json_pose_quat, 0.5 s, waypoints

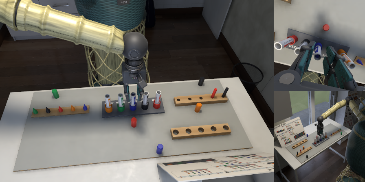R 655 -94 134, 0 0 -100, -20 -98 0, 32. Camera 1170 -268 781, -61 22 -76, 32 95 2
{"arm": {"position": [0.655, -0.094, 0.134], "rotation": [0.001, -0.995, 0.102, 0.000], "gripper": 0.032}}

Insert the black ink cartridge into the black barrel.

{"arm": {"position": [0.659, -0.066, 0.154], "rotation": [0.001, -0.995, 0.102, -0.001]}}
